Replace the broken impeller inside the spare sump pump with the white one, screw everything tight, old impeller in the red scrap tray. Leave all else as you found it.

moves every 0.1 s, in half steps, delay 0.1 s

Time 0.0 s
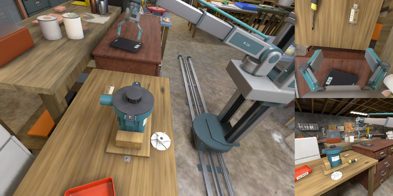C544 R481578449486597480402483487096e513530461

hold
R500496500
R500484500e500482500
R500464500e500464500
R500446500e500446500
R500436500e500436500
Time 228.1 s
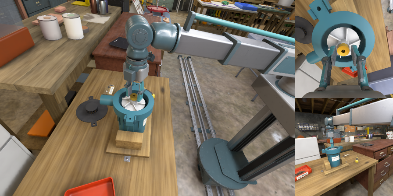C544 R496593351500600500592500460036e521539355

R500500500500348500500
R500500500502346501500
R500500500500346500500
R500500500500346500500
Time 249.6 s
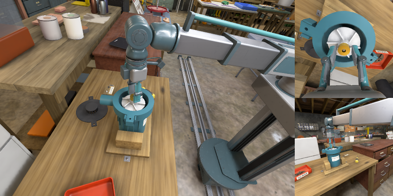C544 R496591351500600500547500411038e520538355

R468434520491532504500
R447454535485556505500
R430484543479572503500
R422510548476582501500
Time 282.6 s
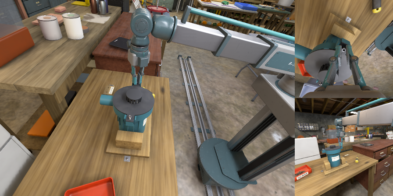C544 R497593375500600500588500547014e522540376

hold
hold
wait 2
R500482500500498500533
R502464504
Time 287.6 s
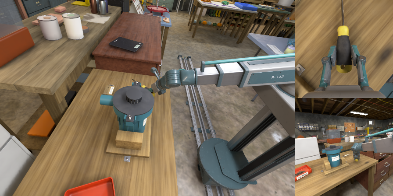C544 R517639416460580546578503562035e564586388

R522412410481520504500
R529432381481520504500
R533442367482518503500
R533450362483518501500
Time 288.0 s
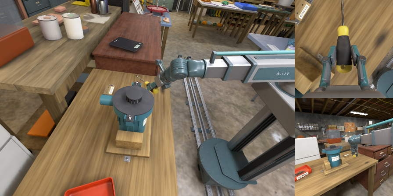C544 R521624401463583541585511552035e567573376

R535452361481516500500
R535452361481516500500
R535452361481516500500
R535452361481516500500
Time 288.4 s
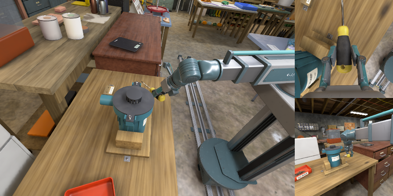C544 R526616377467587536589516542035e570564359

R535454361482516498500
R532452361482516495500
R530452360483516494500
R526450360483516494500
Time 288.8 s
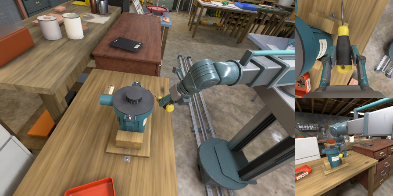C544 R532608353471591529593519531035e572556343

R522450358483516494500
R515450358484516492500
R508450358482514491500
R498450359482516491500
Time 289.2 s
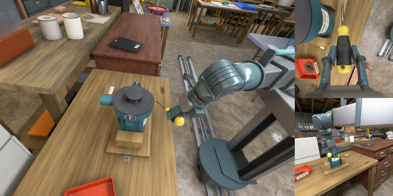C544 R536599329477595523596518521035e570547325

R488448359482516491500
R470448362482516491500
R451448369480516490500
R424452385481516488500
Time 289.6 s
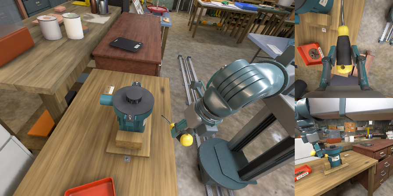C544 R533590306484598514598514510035e562537308

R402458404483516489500
R382464425486514489500
R370468440488512490500
R363470450489510488500
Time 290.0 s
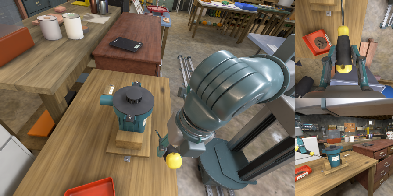C544 R519584291491599507600509501035e546532299

R366472461490508489500
R392478490492506490500
R425480528
R463478555498502496500
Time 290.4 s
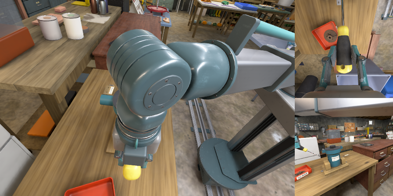C544 R495579284499600501600501495035e516526296

R487470565
R499458561
R504448557
R504442560
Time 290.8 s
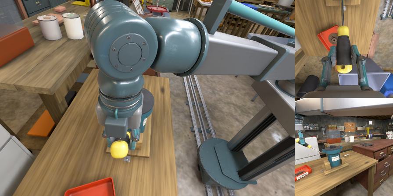C544 R492574294500600499600500494036e515521306

R504442560
R504448564504500500500
R503452566
R504458571
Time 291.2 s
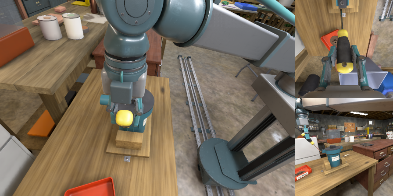C544 R493564305500600499600500494035e516513315

R504464571
R505472567
R504478560
R503484552
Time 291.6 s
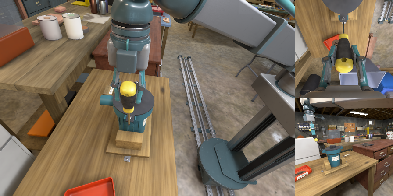C544 R494558316500600499600500494035e517508326

R502486542
R501492529
hold
R501498506
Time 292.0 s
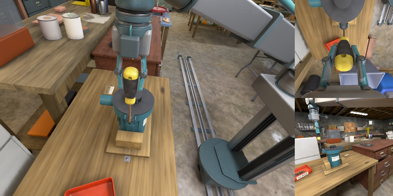C544 R494557323500600499600500494034e517507331

hold
hold
R500488493
R499474487503496499500
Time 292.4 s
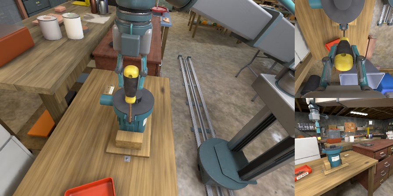C544 R494556323500600500600500494034e517507330

R498458489503478499500
R499450497500452500500
R500456507498422499500
R500468512498400499500
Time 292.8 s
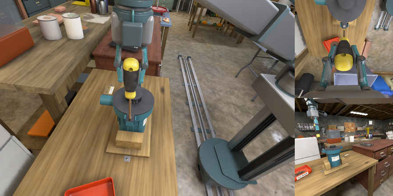C544 R494549322500600500599500517034e517500329

R500480512500388500500
R500488512500384500500
R501492513500382500500
R500492514500382500500
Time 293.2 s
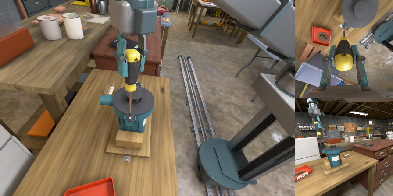C544 R494546324500600500567500574034e517498331

R499492513500386500500
R500492512500394500500
R499494509500414500500
R500496507500438500500
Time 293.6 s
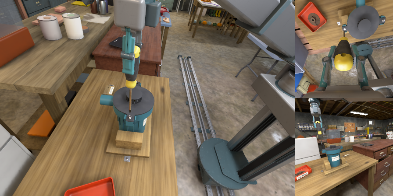C544 R494545326500600500517500599034e517497332

R500498504500464500500
hold
R500498500
hold
